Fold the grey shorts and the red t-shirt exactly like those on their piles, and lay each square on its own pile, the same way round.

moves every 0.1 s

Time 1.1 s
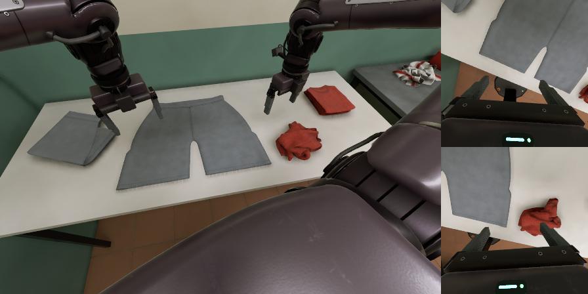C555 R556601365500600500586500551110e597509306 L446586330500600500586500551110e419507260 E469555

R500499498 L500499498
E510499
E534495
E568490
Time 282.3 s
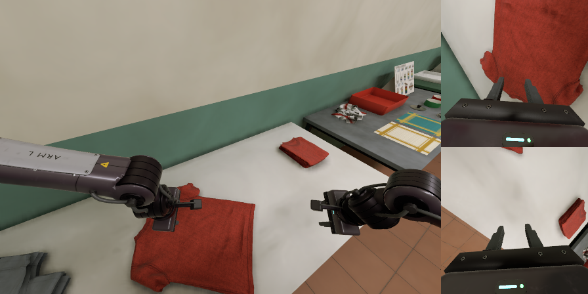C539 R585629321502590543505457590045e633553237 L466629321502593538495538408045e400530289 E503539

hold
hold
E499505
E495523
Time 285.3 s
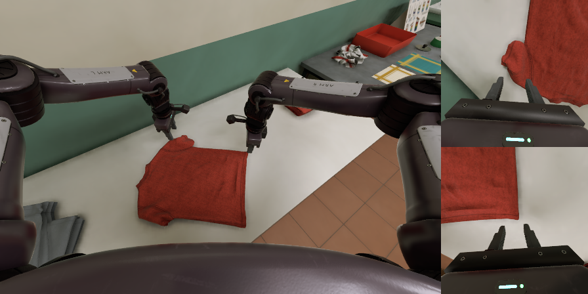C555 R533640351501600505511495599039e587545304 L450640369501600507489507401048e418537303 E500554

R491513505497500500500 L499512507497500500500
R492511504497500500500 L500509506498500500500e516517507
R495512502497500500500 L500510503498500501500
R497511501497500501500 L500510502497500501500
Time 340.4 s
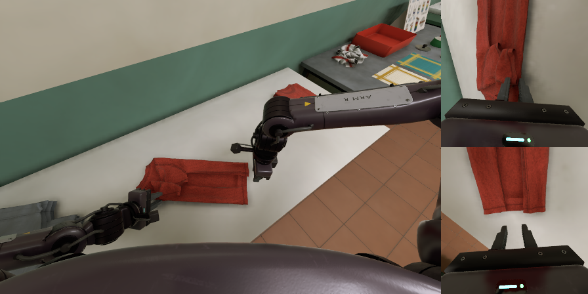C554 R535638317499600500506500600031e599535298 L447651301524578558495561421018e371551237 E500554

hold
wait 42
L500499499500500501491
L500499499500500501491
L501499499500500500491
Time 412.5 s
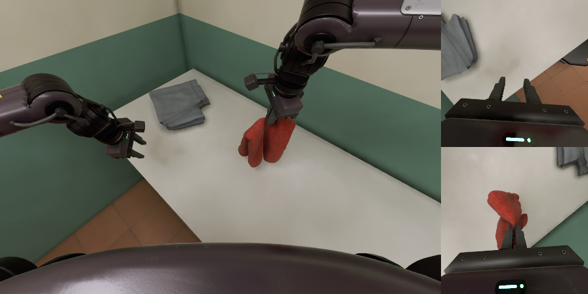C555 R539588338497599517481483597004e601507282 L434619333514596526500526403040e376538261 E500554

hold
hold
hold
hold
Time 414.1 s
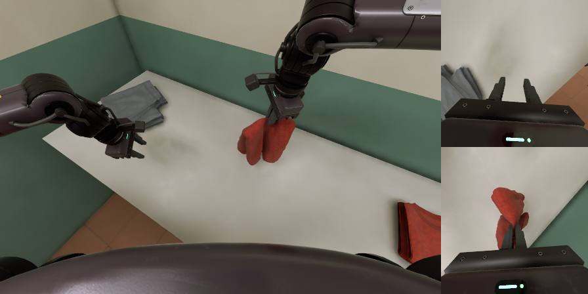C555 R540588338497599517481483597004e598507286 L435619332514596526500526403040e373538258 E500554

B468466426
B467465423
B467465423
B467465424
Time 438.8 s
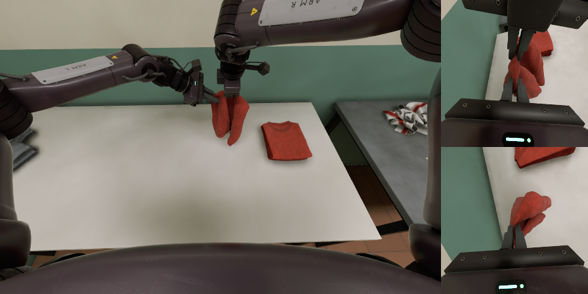C555 R512594377501591541498541409004e563507298 L500601379574564522498534406008e407542299 E500554

R501498499500499501500 L500497498501500502500
R501498499500498503500 L500494497501499503500
R502497498500498504500 L500492497501498504500
R503497498500498505500 L500491497501498505500
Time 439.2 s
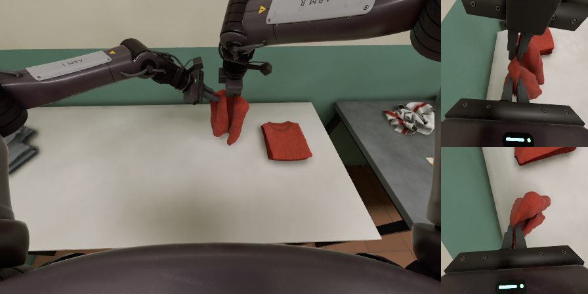C555 R512593377496591540498540408004e566507297 L500599378570567524498535406008e407540298 E500554

R502496498501497506500 L501490496501498505500
R502497498501497506500 L501489496501498506500
R502496499500497506500 L501488496502498506500
R502497499500497506500 L500488496502497506500
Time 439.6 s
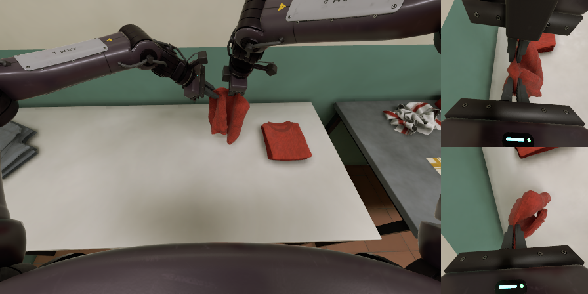C555 R512592377487590541499541409004e573508297 L500595377564571527498537407008e408535298 E500554

R502497499500496507500 L499489496501497507500e508484501
R502497498500496507500 L500488496501497507500
R502496498500497506500 L500488496502497506500
R501496498500497506500 L499489496502498506500
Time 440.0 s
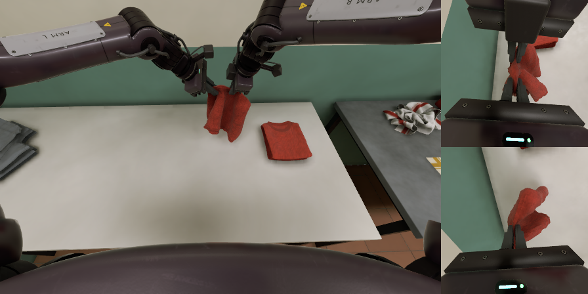C555 R513591377475588540499541409004e580509296 L499590376555577532499539408008e409528297 E500554

R501497499500497505500 L498489497502498506500
R501498499500498505500 L499491496501498505500
R501498499500498504500 L500492497501498504500
R501498499500498503500 L500493498501499503500
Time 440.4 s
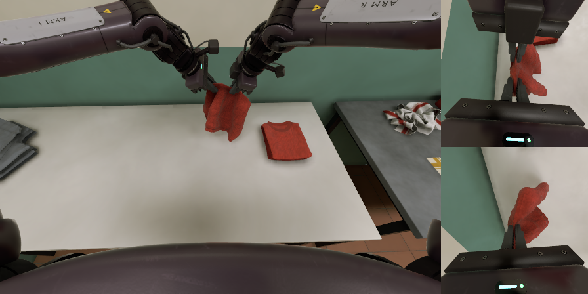C555 R513590377468586538499540409004e585511295 L499586375548580535499541409008e411524297 E500554

hold
L500498498
hold
hold
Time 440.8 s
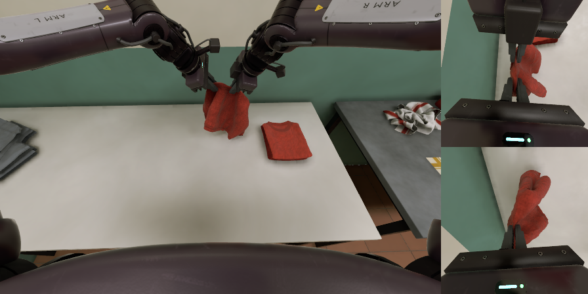C555 R513590377466586538499540408004e586511295 L499586375547581535498541409008e412523297 E500554

hold
hold
hold
hold
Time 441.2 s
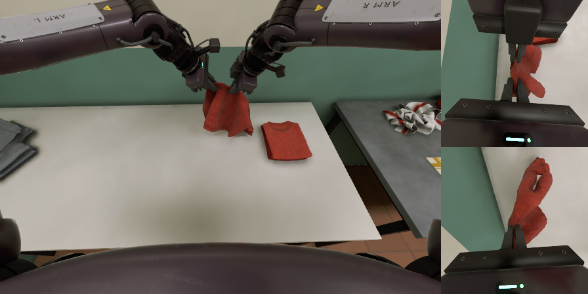C555 R513590377467586538499540408004e586511295 L499586375548581535498541409008e412523297 E500554

hold
hold
hold
hold
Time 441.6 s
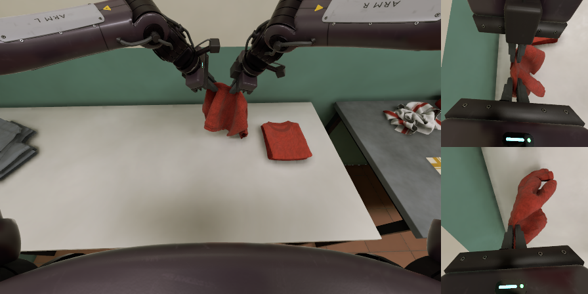C555 R513590377467586538499540408004e586511295 L499586375548581535498541409008e412523297 E500554

hold
hold
hold
hold
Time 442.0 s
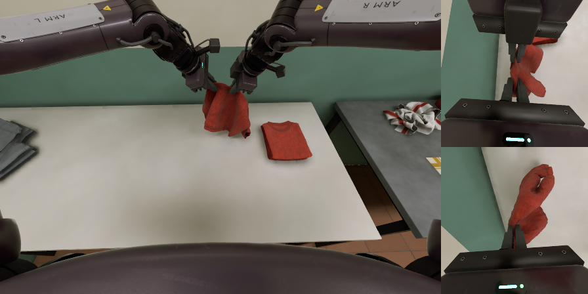C555 R513590377467586538499540408004e586511295 L499586375548581535498541409008e412523297 E500554

hold
hold
hold
hold
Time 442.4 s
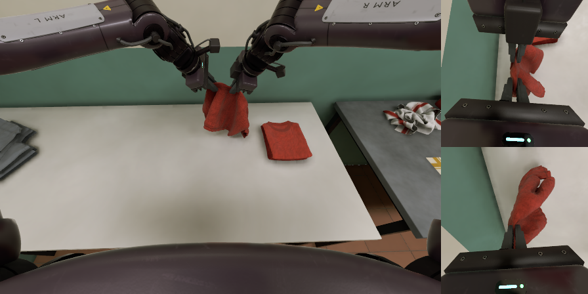C555 R513590377467586538499540408004e586511295 L499586375548581535498541409008e412523297 E500554

hold
hold
hold
hold
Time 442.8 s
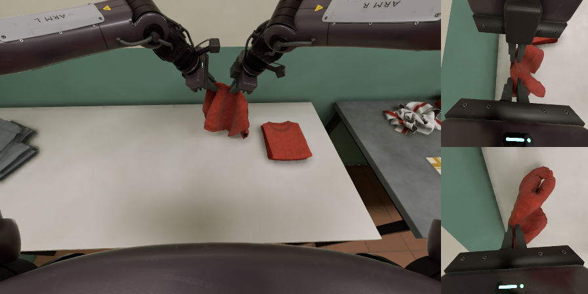C555 R513590377467586538499540408004e586511295 L499586375548581535498541409008e412523297 E500554

hold
hold
hold
hold
hold
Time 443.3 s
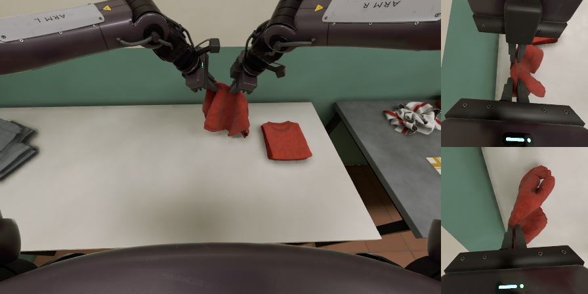C555 R513590377467586538499540408004e586511295 L499586375548581535498541409008e412523297 E500554

hold
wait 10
R501499498501500500510
R501499498501500501521
hold
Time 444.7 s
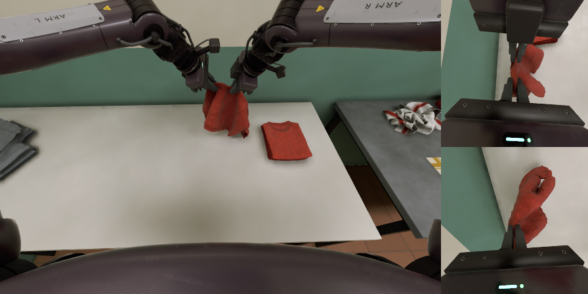C555 R513590377466586539499541409004e587511294 L499586375548581535498541409008e412523297 E500554

R500500499500500500531
hold
hold
hold
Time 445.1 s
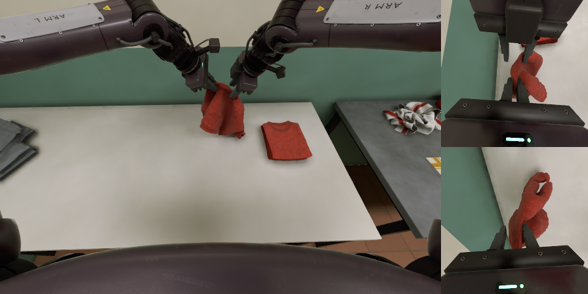C555 R513590377466586539499541409035e586511294 L499586375548581535498541409008e412523297 E500554

R501498498500500501503
R503496497500499502500
R505492496500498504500
R508488494500498504500
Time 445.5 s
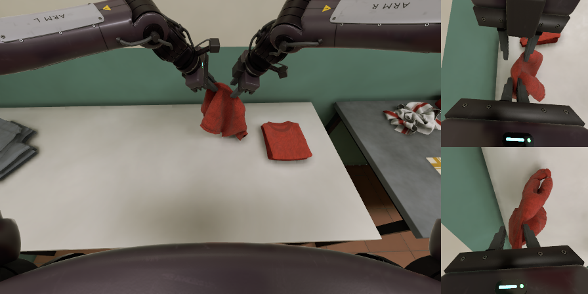C555 R514589376463585538499541409038e589512293 L499586375548581535498541409008e412523297 E500554

R510486493501498504505
R511485493501498505500
R513486493500498505504
R513491494499498505500
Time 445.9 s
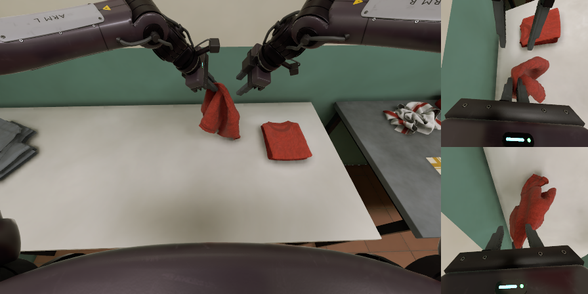C555 R519583374456581538499541409047e597512288 L499585375548581535498541409008e412523297 E500554

R512495495499498506504
R511498495498497508500
R511500496498496509505
R512502496498496510500
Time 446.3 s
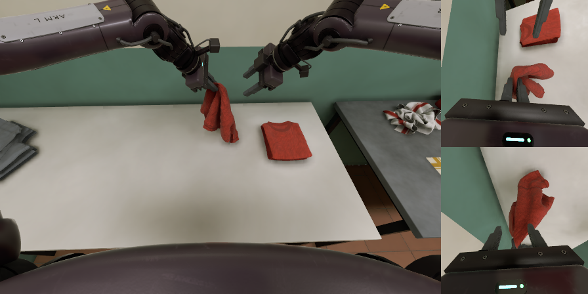C555 R524582372447578534498539408056e605516285 L499586375548581535498541409008e412523297 E500554

R512504496497496510505
R511505496497496510500
R511506497497497511505
R511508497497497511500
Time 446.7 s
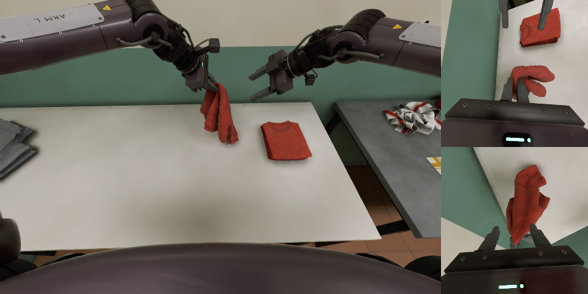C555 R529584371432568527497535406066e611523282 L499586375548581535498541409008e412523297 E500554

R511509496498496510504
R512511497498496510500
R512513498497496510505
R511516498497496510500
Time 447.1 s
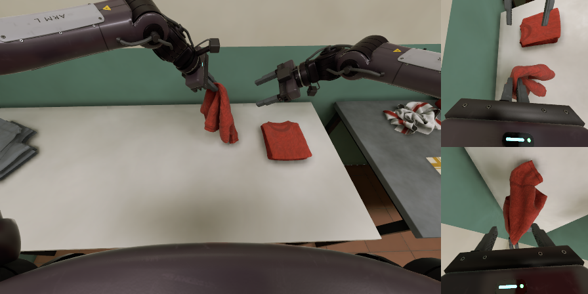C555 R535589371421558520498530405075e615531281 L499586375547581535498541409008e412523297 E500554

R510516498498497510500
R507510498499498506500
hold
R499498499500500500500
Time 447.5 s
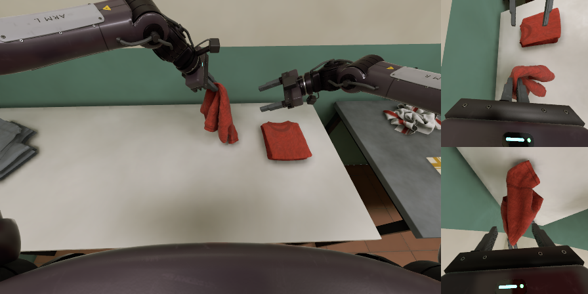C555 R538594370415550516498528404075e616536281 L499586375547581535498541409008e411523297 E500554

hold
hold
hold
hold
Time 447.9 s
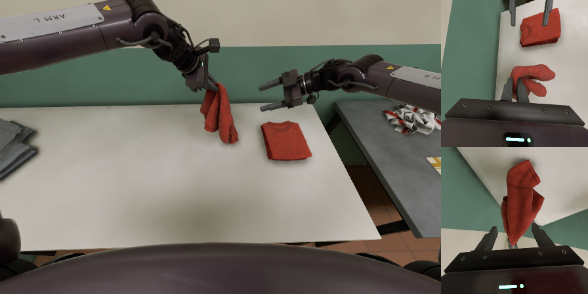C555 R538594371415550516498528404075e616536282 L499586375547581535498541409008e412523297 E500554

R499499498
hold
hold
hold
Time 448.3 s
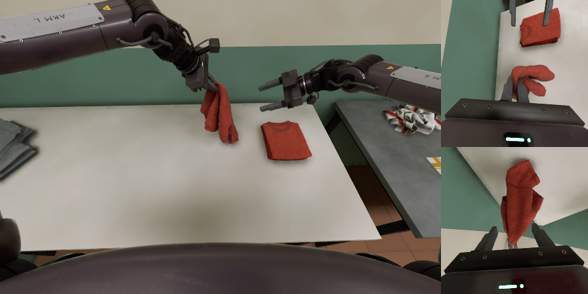C555 R538594370415551516498528404075e616536281 L499586375547581535498541409008e412523297 E500554

hold
hold
hold
hold
L496502497
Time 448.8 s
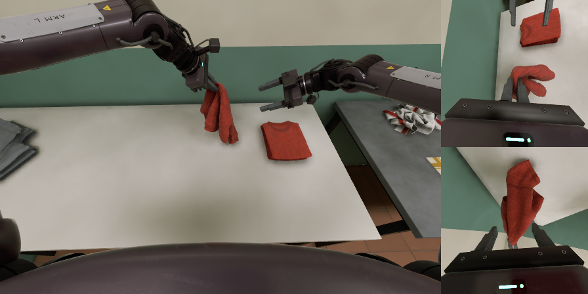C555 R538594370415551516498528404075e616536281 L499586375547581535498541409008e412523297 E500554

L493505496
L490507496500500499500
L489508495
L488510494500500499500
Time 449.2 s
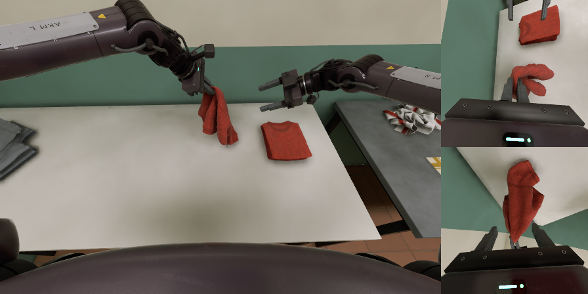C555 R538594370415551516498528404075e616536281 L495589374548580535498541409008e408525296 E500554

L487512493
L486514492500500499500
L485514492
L483515491500500499500
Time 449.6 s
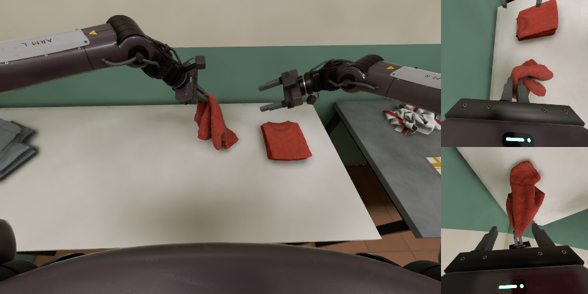C555 R538594370415551516498528404075e616536281 L490595371549580535499541409008e402529293 E500554

L482517490500501498500
L480520489e485510490
L479522488501501498500e484509488
L478523487502501498500
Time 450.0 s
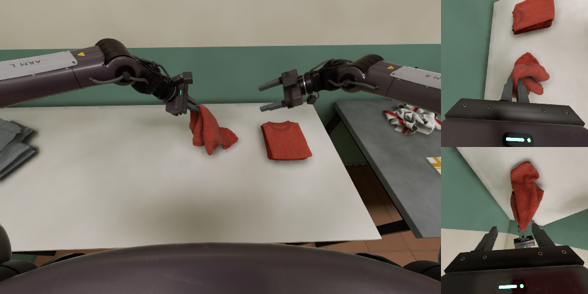C555 R538594370415551516498528404075e616536282 L483602368551579535499541409008e395533288 E500554

L476525485
L475526485502500499500
L476526485502501498500
L476526484502501498500
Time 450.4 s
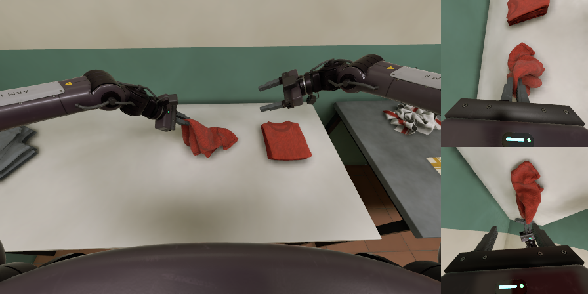C555 R538594370415551516498528404075e616536282 L471615361553576536499544410008e387540280 E500554

L476525485
L477524485501500499500
L478523486502501499500
L479521486502501499500
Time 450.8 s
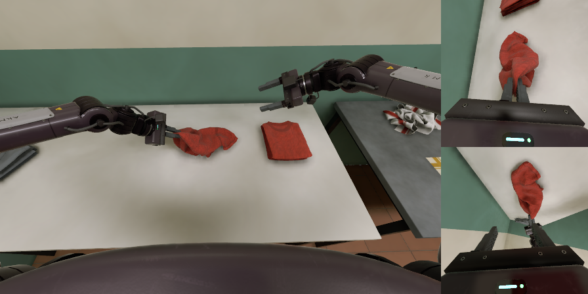C555 R538594371415551516498528404075e616536282 L461626355555574538499546411008e381545272 E500554

L480520486501500499500
L481518487502500499500
L482518488
L483517489501501499500
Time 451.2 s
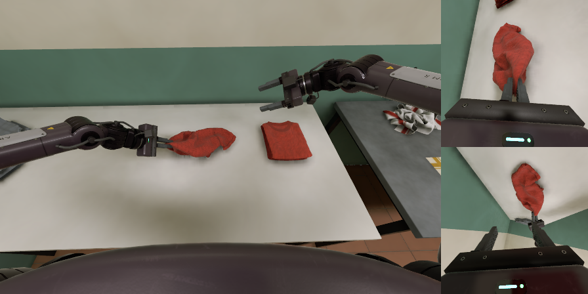C555 R538594371415551516498528404075e616536282 L452635350556573539499548412008e377548265 E500554

L484514490e497503495
L486513490501500499500e498501495
L487511491502500500500
L489510491
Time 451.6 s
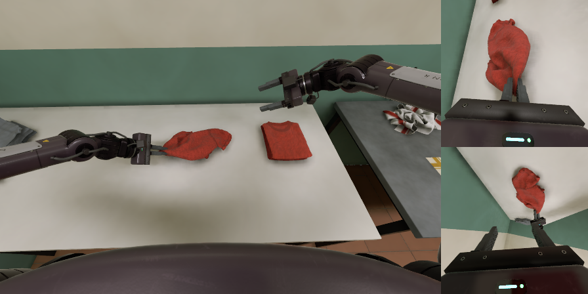C555 R538594371415551516498528404075e616536282 L446641346557572540499549413008e376549261 E500554

L491508493501500499500e499507496
L494504496e499506497
L498501498500500500500
hold
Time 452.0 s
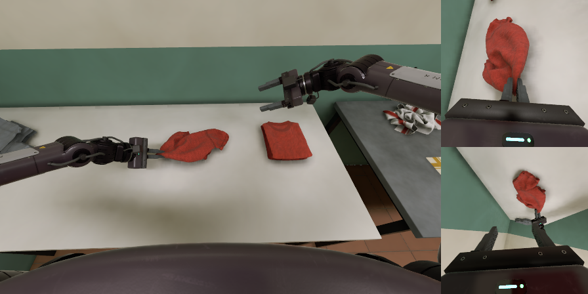C555 R538594371415551516498528404075e616536282 L443644344558571540499550413008e375551259 E500554

hold
hold
hold
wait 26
R500500499499501500500 L500499499500500500507
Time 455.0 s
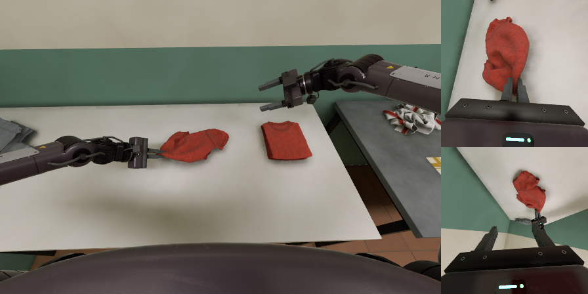C555 R538594371415551516498528404075e616536282 L443644344558571540499550413008e375551259 E500554

R498500499494505499500
R496500500489510499496 L500499499500500500521
R495499500486512498500
R495501500485512498494 L500499499501500500509
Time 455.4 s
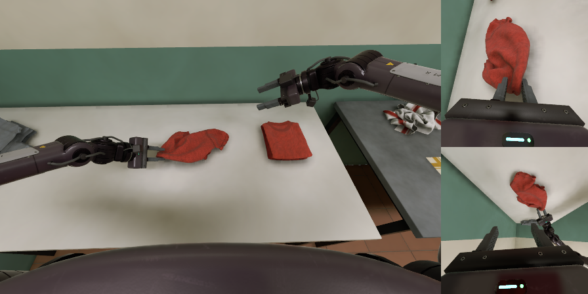C555 R536594371418555519487514402071e616536282 L443644344558571540499549413029e375551259 E500554

R494501500486512498500
R494502500486512498500
R495501500486512499500e494495506
R495502500486512499497
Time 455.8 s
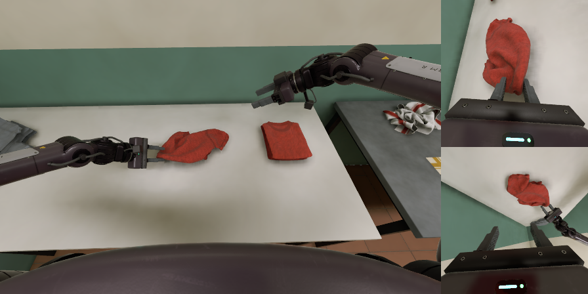C555 R534595372424561521467490406066e614535284 L443644344558571540499550414035e375551259 E500554

R494502500486512498500 L500498498
R493502501486512498500 L499497497500500500503
R493502501486512498500 L496494496
R494503500486512498496 L493492494
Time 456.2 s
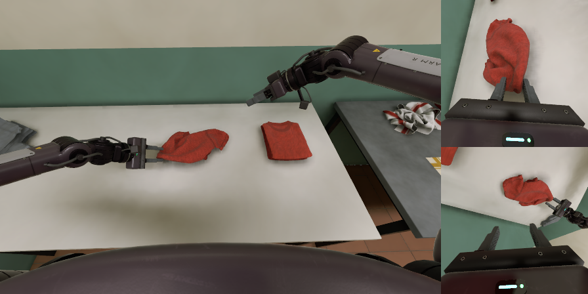C555 R530597372430568520450472418062e611533287 L442642343558571540499550413037e375550257 E500554

R494503500486512498500 L491489492
R493503500487512498500 L490488491
R493504500487512498500 L491487492
R493504501486513498497 L492488494
